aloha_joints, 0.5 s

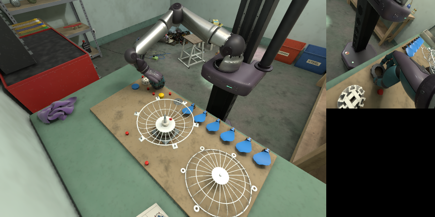R joints 84 75 70 88 -46 97 -122, 334 -267 35, -10 -6 -99, -50 87 0, 28, tips 15 16 124, 15 75 125, 6 43 65, -10 41 58, -22 41 52. Torso joints 668. Base. Camera 795 263 626, -45 -48 -76, -70 71 -3
[1.472, 1.309, 1.220, 1.543, -0.800, 1.685, -2.132, 0.30, 0.015, 0.016, 0.124, 0.015, 0.075, 0.125, 0.006, 0.043, 0.065, -0.010, 0.041, 0.058, -0.022, 0.041, 0.052, 0.668, 0.000, 0.000, 0.000]

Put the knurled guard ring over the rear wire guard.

[1.337, 1.160, 1.338, 1.534, -0.671, 1.829, -2.123, 0.15, 0.016, 0.034, 0.121, 0.017, 0.058, 0.121, 0.006, 0.044, 0.063, -0.011, 0.042, 0.056, -0.021, 0.041, 0.052, 0.667, 0.000, 0.000, 0.000]
